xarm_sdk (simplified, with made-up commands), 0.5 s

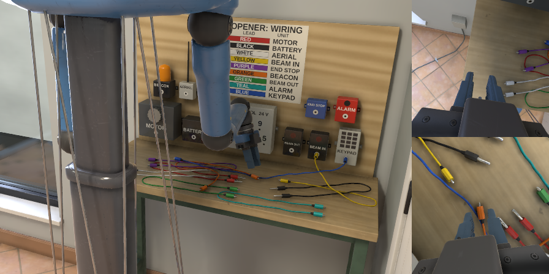R 484 -267 60, -16 -36 -92, -91 42 0, 27. L 366 312 185, 39 0 -92, 0 -100 0, 26. Base. Camera -986 -597 699, 89 32 -34, 35 -94 3
right.set_servo_cartesian([483.9, -267.1, 59.9, -179.8, -23.0, -114.7])
right.set_gripper_position(241)
left.set_servo_cartesian([366.5, 311.5, 185.0, 179.8, -22.8, 0.2])
left.set_gripper_position(232)
base.move(0.0, 0.0, 0.0)

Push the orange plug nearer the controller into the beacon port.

right.set_servo_cartesian([485.4, -267.1, 50.1, -179.8, -22.9, -114.5])
right.set_gripper_position(169)
left.set_servo_cartesian([366.5, 311.7, 185.0, 179.8, -22.8, 0.2])
base.move(0.1, 0.0, 0.0)
